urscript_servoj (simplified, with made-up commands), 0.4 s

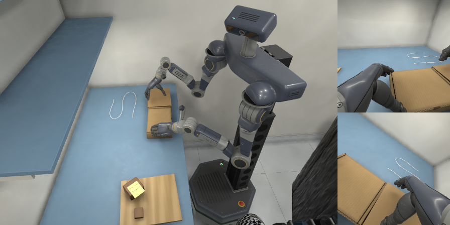R joints 67 29 -39 109 33 -103 -1, 415 -358 119, -16 16 -98, 98 -12 -18, 96, tips 15 -12 123, 21 106 124, 4 106 125, -12 107 121, -28 103 103. L joints 24 6 -60 106 9 -51 45, 433 -92 87, 5 -65 -76, -99 7 -13, 96, tips 15 12 123, 21 -105 125, 4 -107 126, -12 -107 122, -28 -105 102. Torso joints 634. Base. Camera 575 809 1026, -15 -73 -67, -97 23 -3
right: servoj([1.1616, 0.5015, -0.6761, 1.9001, 0.5835, -1.8063, -0.0189])
right: rq_move(0)
right: set_thumb([0.015, -0.012, 0.123])
right: set_index([0.021, 0.106, 0.124])
right: set_middle([0.004, 0.106, 0.125])
right: set_ring([-0.012, 0.107, 0.121])
right: set_little([-0.028, 0.103, 0.103])
left: servoj([0.4198, 0.1054, -1.0532, 1.8489, 0.1581, -0.8899, 0.7799])
left: rq_move(0)
left: set_thumb([0.015, 0.012, 0.123])
left: set_index([0.021, -0.105, 0.125])
left: set_middle([0.004, -0.107, 0.126])
left: set_ring([-0.012, -0.107, 0.122])
left: set_little([-0.028, -0.105, 0.102])
set_torso([0.634])
set_base([0.000, 0.000, 0.0000])

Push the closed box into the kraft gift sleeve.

right: servoj([1.3733, 0.2523, -0.6690, 2.0138, 0.4586, -1.5916, -0.3456])
right: rq_move(1)
right: set_thumb([0.016, -0.013, 0.123])
right: set_middle([0.004, 0.106, 0.126])
right: set_ring([-0.013, 0.107, 0.122])
right: set_little([-0.028, 0.105, 0.102])
left: servoj([0.5692, 0.1190, -0.9730, 1.7039, 0.5852, -0.9138, 0.4347])
left: set_index([0.021, -0.106, 0.124])
